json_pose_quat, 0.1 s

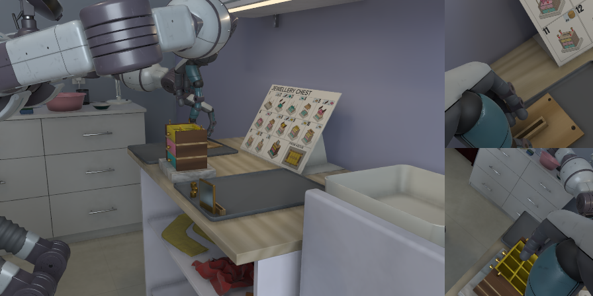R 610 -23 247, 0 2 -100, -46 89 2, 48, tips 21 11 153, 21 105 154, 8 54 92. L 698 460 62, 0 -1 -100, -95 -30 0, 28, tips 21 -34 153, 34 -82 155, 9 -83 154. Base. Camera 529 -1208 388, 15 96 -23, 99 -15 0
{"right": {"position": [0.610, -0.023, 0.247], "rotation": [0.001, -0.239, 0.971, 0.012], "gripper": 0.048, "thumb": [0.021, 0.011, 0.153], "index": [0.021, 0.105, 0.154], "middle": [0.008, 0.054, 0.092]}, "left": {"position": [0.698, 0.460, 0.062], "rotation": [0.004, 0.805, -0.593, 0.003], "gripper": 0.028, "thumb": [0.021, -0.034, 0.153], "index": [0.034, -0.082, 0.155], "middle": [0.009, -0.083, 0.154]}, "base": [0.000, 0.000, 0.000]}

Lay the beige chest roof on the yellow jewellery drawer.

{"right": {"position": [0.613, -0.075, 0.265], "rotation": [-0.002, -0.239, 0.971, 0.004], "thumb": [0.022, 0.012, 0.153], "middle": [0.008, 0.055, 0.093]}, "left": {"position": [0.705, 0.462, 0.049], "rotation": [0.000, 0.842, -0.539, 0.001], "gripper": 0.029, "thumb": [0.022, -0.033, 0.153]}}
